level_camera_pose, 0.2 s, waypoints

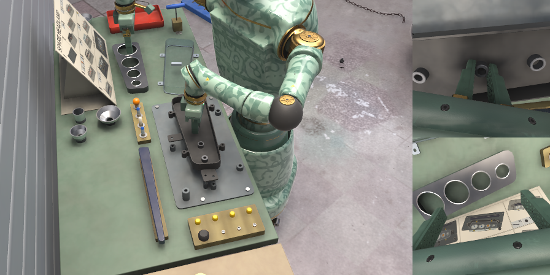R -267 907 1356, 1 100 0, 6 0 -100, 110. L -30 1010 1022, -1 100 0, -15 0 -99, 18. Base. Camera 1083, 0 72 69, 100 0 0
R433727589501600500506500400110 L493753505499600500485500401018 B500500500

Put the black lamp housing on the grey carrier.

R433727589500600500507500400110 L493758505498600500486500401000
